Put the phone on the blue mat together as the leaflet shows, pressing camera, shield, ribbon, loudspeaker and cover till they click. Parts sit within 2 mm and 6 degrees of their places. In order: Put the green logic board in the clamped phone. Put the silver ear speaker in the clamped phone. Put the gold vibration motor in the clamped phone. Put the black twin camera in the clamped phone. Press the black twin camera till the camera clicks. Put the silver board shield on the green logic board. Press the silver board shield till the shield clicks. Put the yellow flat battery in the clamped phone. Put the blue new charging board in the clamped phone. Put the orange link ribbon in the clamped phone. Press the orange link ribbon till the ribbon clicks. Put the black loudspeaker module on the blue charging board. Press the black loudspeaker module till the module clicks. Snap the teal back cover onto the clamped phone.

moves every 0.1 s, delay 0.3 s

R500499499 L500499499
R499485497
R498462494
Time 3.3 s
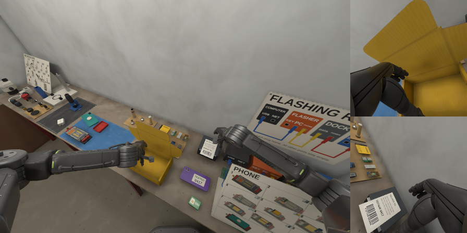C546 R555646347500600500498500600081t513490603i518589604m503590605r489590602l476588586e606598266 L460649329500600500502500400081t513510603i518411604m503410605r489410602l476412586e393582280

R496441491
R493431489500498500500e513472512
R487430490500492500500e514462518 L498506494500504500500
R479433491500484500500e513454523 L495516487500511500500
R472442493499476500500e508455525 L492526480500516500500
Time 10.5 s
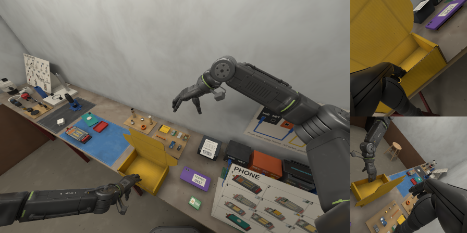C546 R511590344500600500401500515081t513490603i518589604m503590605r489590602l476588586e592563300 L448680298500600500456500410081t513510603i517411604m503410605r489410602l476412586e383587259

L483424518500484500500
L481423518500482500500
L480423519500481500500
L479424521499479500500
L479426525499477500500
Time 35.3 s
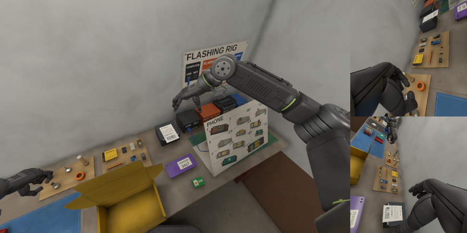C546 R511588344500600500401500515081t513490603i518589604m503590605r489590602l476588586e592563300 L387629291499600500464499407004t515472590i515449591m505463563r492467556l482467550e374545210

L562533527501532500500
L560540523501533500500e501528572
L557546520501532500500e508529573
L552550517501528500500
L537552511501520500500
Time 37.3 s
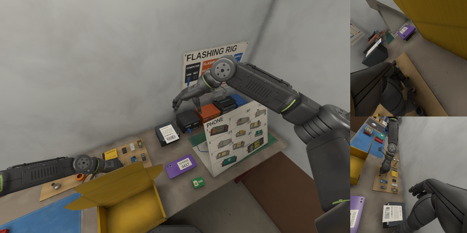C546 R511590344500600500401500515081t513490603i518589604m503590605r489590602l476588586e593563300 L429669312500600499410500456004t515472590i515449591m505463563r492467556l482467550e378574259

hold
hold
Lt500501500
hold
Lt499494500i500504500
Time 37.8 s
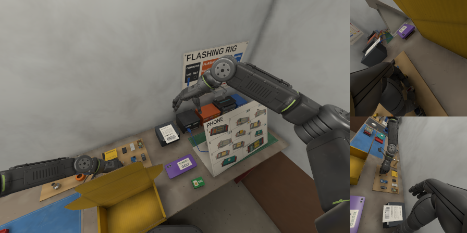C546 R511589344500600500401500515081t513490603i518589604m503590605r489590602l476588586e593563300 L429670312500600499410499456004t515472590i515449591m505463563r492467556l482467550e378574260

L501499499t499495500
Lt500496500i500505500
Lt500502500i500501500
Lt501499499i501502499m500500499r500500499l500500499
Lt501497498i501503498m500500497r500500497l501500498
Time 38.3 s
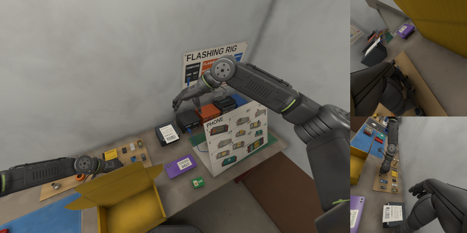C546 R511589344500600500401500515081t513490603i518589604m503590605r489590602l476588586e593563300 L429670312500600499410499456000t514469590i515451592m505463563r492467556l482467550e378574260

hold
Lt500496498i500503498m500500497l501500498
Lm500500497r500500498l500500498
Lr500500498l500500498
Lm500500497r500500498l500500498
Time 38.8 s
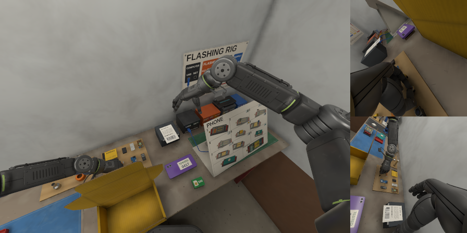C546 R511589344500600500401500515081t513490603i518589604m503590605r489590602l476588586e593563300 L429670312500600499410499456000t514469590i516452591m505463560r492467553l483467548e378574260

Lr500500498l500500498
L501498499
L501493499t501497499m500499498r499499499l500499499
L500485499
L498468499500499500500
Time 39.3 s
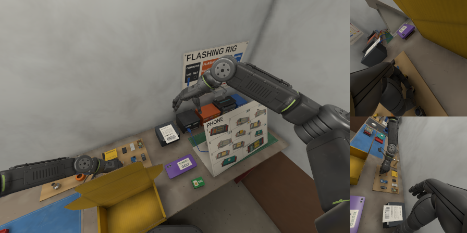C546 R511589344500600500401500515081t513490603i518589604m503590605r489590602l476588586e593563300 L429670312500600499410499456000t514469590i515452591m505463556r492467550l482467545e378574260

L493454498500496500500r500499499l500499499
L476447495500488500500
L458449490500479500500
L442455486500471500500
L433461485500467500500
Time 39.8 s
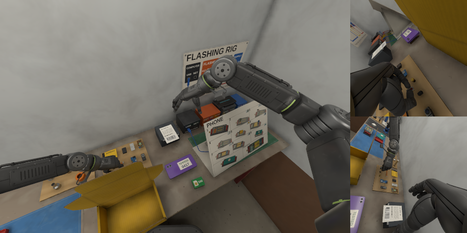C546 R511590344500600500401500515081t513490603i518589604m503590605r489590602l476588586e593563300 L427657312499600500412499452000t514469590i515452591m505462554r492465549l482466544e374566254

L429466485500465500500
Re498500501 L428468485500465500500e500478445
L428468485500464500500
L429467484501464500500
L429468483500464500500
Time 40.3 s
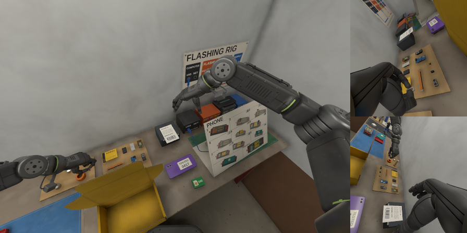C546 R511589344500600500401500515081t513490603i518589604m503590605r489590602l476588586e593563300 L403642307500600500438499421000t514469590i515452591m505462554r492465549l482466544e370556235

L429469482500464500500
L431473479500464500500
L433479475500463501500
L439488467500463501500e509486477
L445497460500462501500e509489478
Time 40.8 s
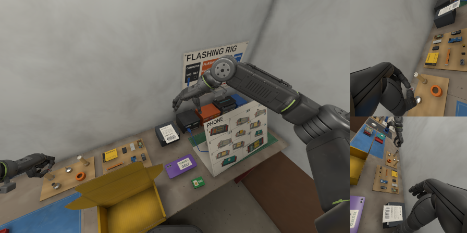C546 R511589344500600500401500515081t513490603i518589604m503590605r489590602l476588586e593563300 L373628301500600500486500401000t514469590i515452591m505462554r492465549l482466544e372548215

L451506453500462501500e510494476
L455512448500462501500e510504475
L457515445500462501500
L459517444500462501500
L462518440500462501500
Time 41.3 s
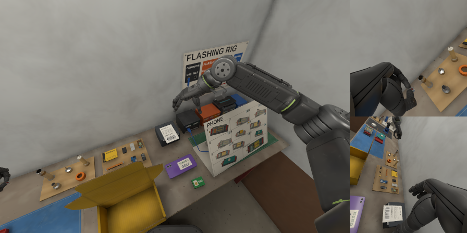C546 R511589344500600500401500515081t513490603i518589604m503590605r489590602l476588586e593563300 L346626283500600500545500410000t515469590i515452591m505462554r492465549l482466544e377543203

L465519436499462501500
L469520432499463501500e516523471
Re500500500 L473521429499463500500e518524473
L476521427499464500500
L478521426499464500500
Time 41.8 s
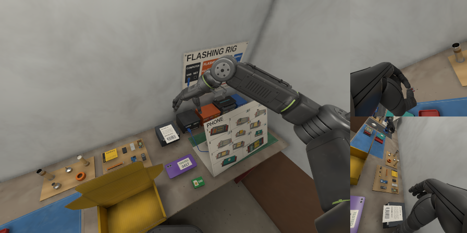C546 R511590344500600500401500515081t513490603i518589604m503590605r489590602l476588586e593563300 L330634258500600500585500447000t515469590i515452591m505462554r492465549l482466544e383550191

L478521425499464501500
L478522425499464501500
L478522425499465501500
L478523426499465500500
L479529430499467500500
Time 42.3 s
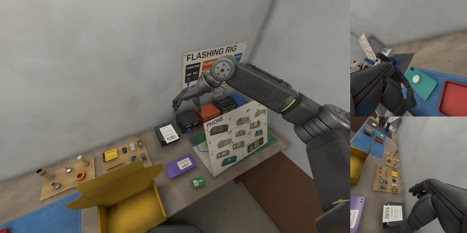C546 R511589345500600500401500515081t513490603i518589604m503590605r489590602l476588586e593563301 L320643228500600500600500497000t515469590i515452591m505462554r492465549l482466544e390559183

L482536438499470500500
L488542457499480501500
L494541478
L498529493
hold
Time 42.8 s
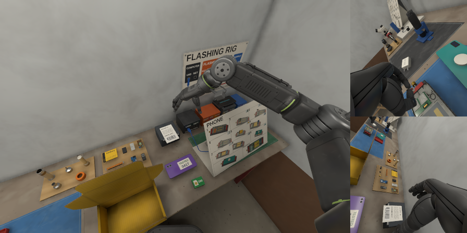C546 R511589345500600500401500515081t513490603i518589604m503590605r489590602l476588586e593563301 L312655202501600501592499539000t515469590i515452591m505462554r492465549l482466544e390567184

hold
hold
hold
hold
L500500499500498500500t500496498i500503500r500499499
L500501499500496500500
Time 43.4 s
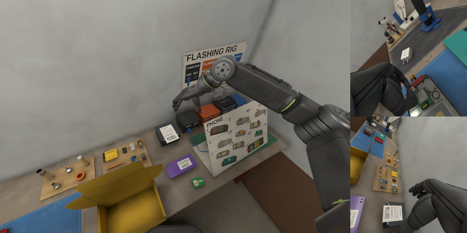C546 R511589345500600500401500515081t513490603i518589604m503590605r489590602l476588586e593563301 L311664199500600500590500543000t515469590i515452591m505462554r492465549l482466544e390576188

L500502499500495500500
L500502499500494500500t501495498i501504498
hold
L501501500500497500500
hold
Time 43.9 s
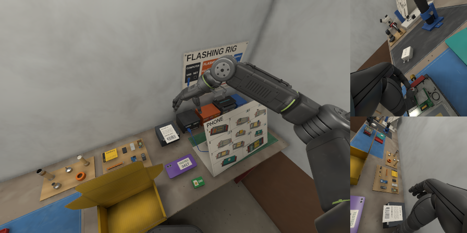C546 R511589345500600500401500515081t513490603i518589604m503590605r489590602l476588586e593563301 L311665199500600500588500547000t514469590i515452592m505462554r492464548l482466544e389577189

L501501499
L500501499
L500502499
hold
L501502500
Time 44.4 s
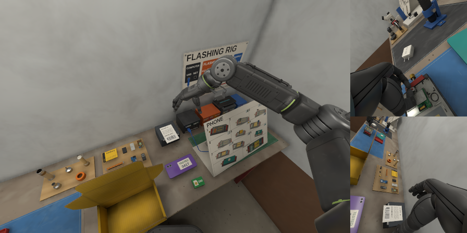C546 R511589345500600500401500515081t513490603i518589604m503590605r489590602l476588586e593563301 L311666199500600500587500550000t514468590i516452592m505462554r492464548l482466544e389578190

L501503500
hold
L501499499
hold
L500499499
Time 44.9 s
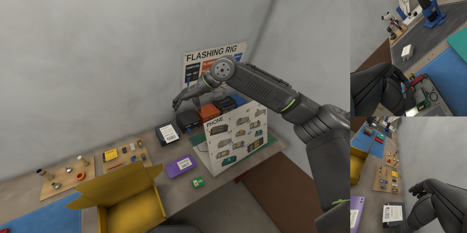C546 R511590345500600500401500515081t513490603i518589604m503590605r489590602l476588586e592563301 L311667199500600500587500550000t514469590i516452592m505462554r492464548l482466544e389579190

hold
hold
hold
Lt501496498
Lt500498499i500502499
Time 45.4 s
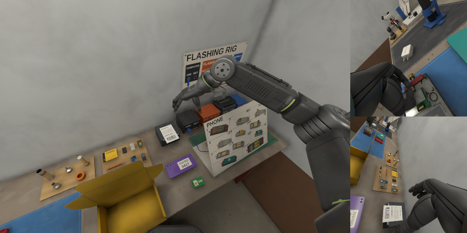C546 R511589345500600500401500515081t513490603i518589604m503590605r489590602l476588586e592563301 L310666199500600500587500550000t514469590i516452592m505462554r492464548l482466544e389579190

Lt500501500i500499500
hold
Lt500502500i500498500
Lt500503500i500497500
Lt500503500i499496500
Lm500501504r500502502l500500501
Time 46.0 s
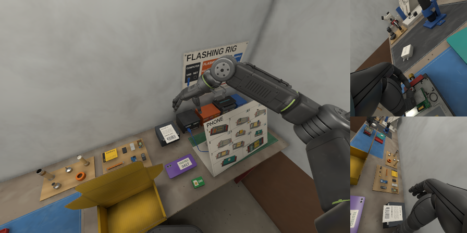C546 R511589345500600500401500515081t513490603i518589604m503590605r489590602l476588586e593563301 L311666199500600500587500550000t514470590i516452592m505462554r492464548l482466544e389579190

Lm500500505r500503503l501502503
Lm500500505r500501505l500501504
Lt501500500m500500504r500500504
L501498499m500500502l500500503
L501496499m500500502r500500502
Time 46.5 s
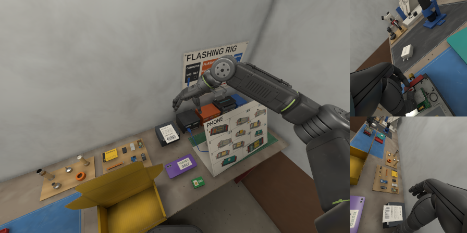C546 R511589345500600500401500515081t513490603i518589604m503590605r489590602l476588586e593563301 L311667199500600500587500550005t514473590i515448592m505463557r492466550l482466545e389579190

L501494499r500500502
L501494500l500500501
L501495500
Lm500501501
L501498499
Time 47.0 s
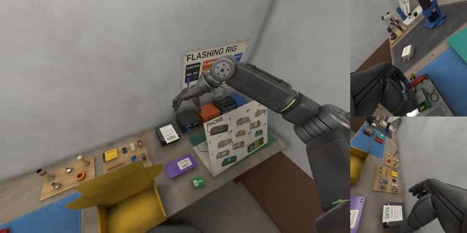C546 R511589345500600500401500515081t513490603i518589604m503590605r489590602l476588586e593563301 L311665199500600500587500550005t515473590i515447592m506463562r492466555l482467549e389578190

hold
hold
L501493499t500501500
L501484500500501500500
L504469506500504500500
L509458516500509500500
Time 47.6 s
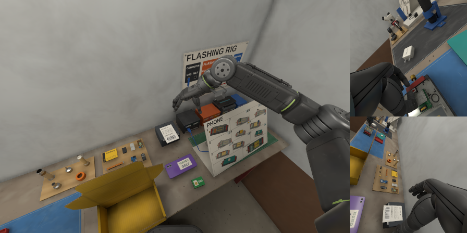C546 R511589345500600500401500515081t513490603i518589604m503590605r489590602l476588586e593563301 L311665199500600500587500550005t515473590i515447592m506464563r492466555l482467550e389577189

L518457534500519500500
L526462550500528500500
L532469563501534500500
L534474568501537500500
L535477571501539499500
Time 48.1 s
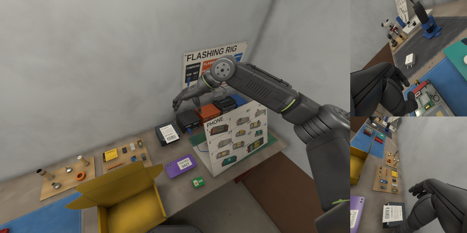C546 R511589345500600500401500515081t513490603i518589604m503590605r489590602l476588586e593563301 L314651206500600499592500538006t515474590i515447592m506464563r492466555l482467550e391565182

L536478571501539499500
L537479570501540499500
L538481568501540499500
L539482567501540499500
L540484566501539500500
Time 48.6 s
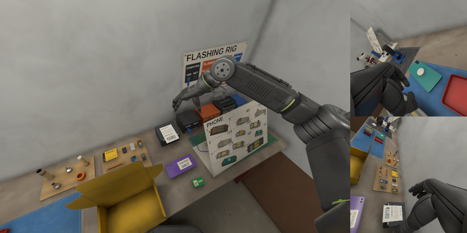C546 R511590345500600500401500515081t513490603i518589604m503590605r489590602l476588586e592563301 L326641232499600499600500492006t515474590i515447592m506464563r492466555l482467550e391557181

L540486566501539500500e482482525
L540487565501539500500e480482531
L540487565501540499500e478480539
L541487565501540499500e478480544
L542487563500539499500
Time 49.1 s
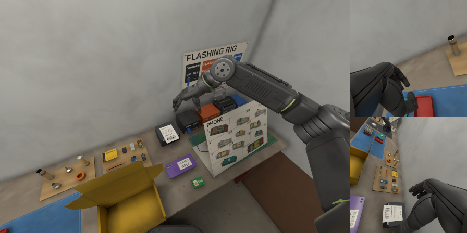C546 R511590345500600500401500515081t513490603i518589604m503590605r489590602l476588586e593563301 L341634260499600499580500440006t515474590i515447592m506464563r492466555l482467550e385548188

L544488561501539500500
L550492555501539500500
L556496547501539499500
L564501537501539499500e490504536
L570505529501539499500e492514529
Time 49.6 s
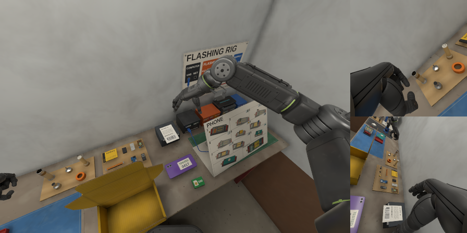C546 R511590344500600500401500515081t513490603i518589604m503590605r489590602l476588586e593563300 L358629286500600499535499406006t515474590i515447592m506464563r492466555l482467550e376540206

L574508524501539499500
L577510520501539500500
L578509519501540500500
L579510518500540500500
L578510518500539499500
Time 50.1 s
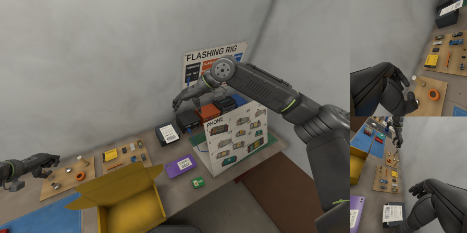C546 R511589344500600500401500515081t513490603i518589604m503590605r489590602l476588586e593563300 L384629302500600500479499402006t515474590i515447592m506464563r492466555l482467550e372541221

L578511518500539499500
L577514518501538499500
L573522517501536500500e514547557
L558539514500529500500e518545553
L541555509500520500500
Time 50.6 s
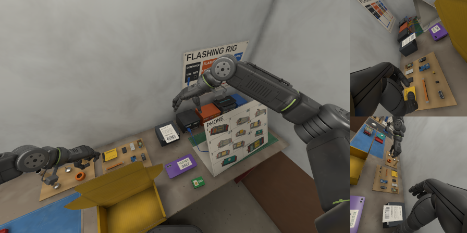C546 R511589344500600500401500515081t513490603i518589604m503590605r489590602l476588586e593563300 L416634311500600500430499429006t515474590i515447592m506464563r492466555l482467550e370555237

L522563504500511500500
L510559500
L502541498
hold
hold
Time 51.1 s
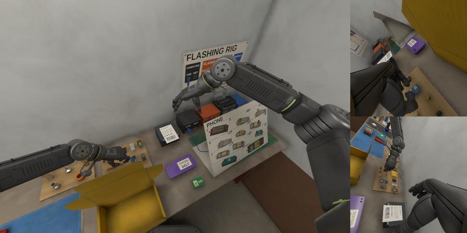C546 R511589344500600500401500515081t513490603i518589604m503590605r489590602l476588586e592563300 L438651316500600499408500462006t515474590i515447592m506464563r492466555l482467550e377574256

hold
hold
L500510499501499500500
L499520499
L499523499
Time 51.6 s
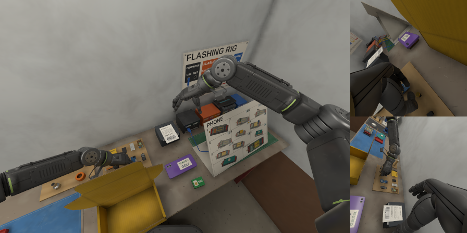C546 R511589344500600500401500515081t513490603i518589604m503590605r489590602l476588586e593563300 L438662316500600500407500463006t515474590i515447592m506464563r492466555l482467550e379580258

L500518499
L500510499
L501504499
hold
hold
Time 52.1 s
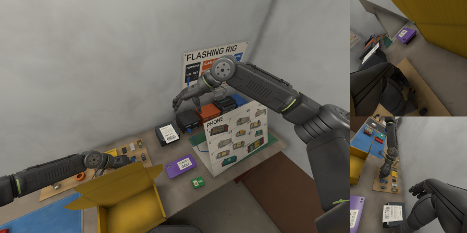C546 R511589344500600500401500515081t513490603i518589604m503590605r489590602l476588586e593563300 L438669316500600500408500462006t515474590i515447592m506464563r492466555l482467550e381583259

Lt500498500i501503499
Lt500495500i501506499
Li501505500
Li500505500
Lt500501499i500501499
Lt500498498i500503498m500500498r500500499l501500499
Lm500500497r500500497l501500498
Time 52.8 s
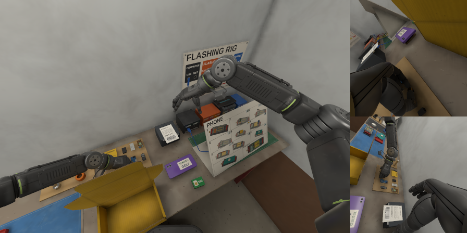C546 R511589344500600500401500515081t513490603i518589604m503590605r489590602l476588586e593563300 L438670316500600500408500462000t515471590i516451592m506464563r492466555l482467550e381584259

Lt501496499i501504499
Lm500500497l500500498
Li501504498m500500497r500500498l500500498
Lr500500498
Lm500500497r500500498l500500498
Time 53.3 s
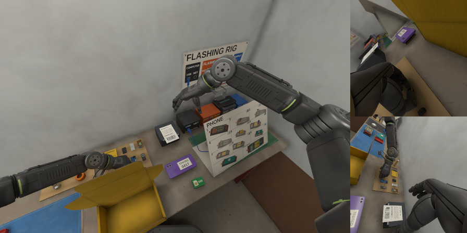C546 R511589344500600500401500515081t513490603i518589604m503590605r489590602l476588586e593563300 L438670316500600500408500462000t515471590i515452591m506464560r492466553l482467548e381584259

hold
L500497499
L500491499m500499499r500499499l500499499
L499478499500499500500
L498462499
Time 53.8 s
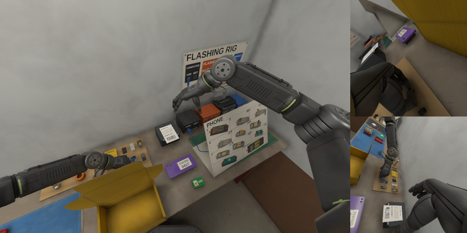C546 R511589344500600500401500515081t513490603i518589604m503590605r489590602l476588586e593563300 L438669316500600500408500462000t515471590i516453592m506464555r492466550l482467545e381584259

L488450496500494500500t500495498i500504498r500499499l500499499
L472445492500486500500
L455447488500478500500
L444452485500472499500
L438457483500470499500
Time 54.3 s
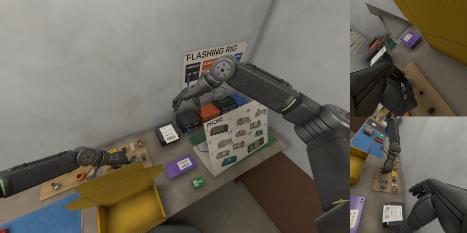C546 R511589344500600500401500515081t513490603i518589604m503590605r489590602l476588586e593563300 L436657316500600501409500459000t515471590i515453592m506463555r492465549l482465544e378578256

L436459483499468499500
L434462481499468500500
L433466478499467500500e501455454
L433475472500467500500
L434485466500467500500
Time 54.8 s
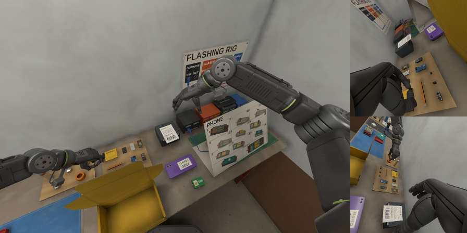C546 R511589344500600500401500515081t513490603i518589604m503590605r489590602l476588586e593563300 L409636309500600500436500423000t515470590i515453592m506463555r492465549l482465544e370553234

L435495459500467500500
L437503455500468501500
L438507453500469501500
L439510452500470501500
L440511450499471500500
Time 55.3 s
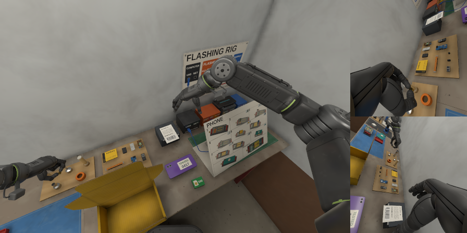C546 R511590344500600500401500515081t513490603i518589604m503590605r489590602l476588586e593563300 L384631297501600500474500403000t515470590i515453592m506463555r492465549l482465544e372540220

L441511447499472501500
L444512444500473501500
L448513440500475501500
L453514438500476501500
L457515436500478500500e518526460
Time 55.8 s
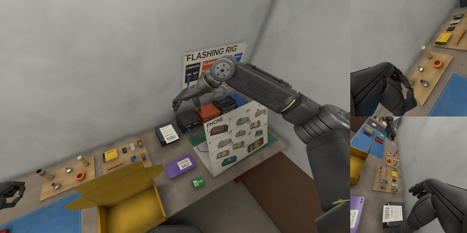C546 R511590344500600500401500515081t513490603i518589604m503590605r489590602l476588586e593563300 L359635277500600500517500401000t515470590i515453592m506463555r492465549l482465544e376536208

L459516435499479500500e519528464
L460516434499479500500e520529467
L460516434499479500500e519530471
Re498501501 L460515434500479501500e518531478
L460515435500479501500
